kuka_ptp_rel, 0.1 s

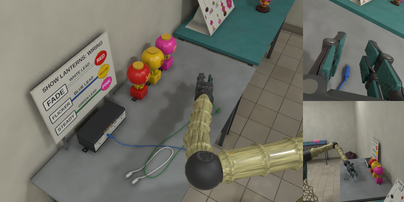R joints 95 10 -70 123 9 4 -92, 163 -863 93, -59 -73 -35, -78 63 0, 36. Torso joints 568. Base. Camera 924 -45 1142, -32 -58 -75, -88 47 1

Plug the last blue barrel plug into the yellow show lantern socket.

PTP_REL {A1 -0.21, A2 0.08, A3 -0.04, A4 -0.03, A5 0.10, A6 -0.02, A7 0.15}
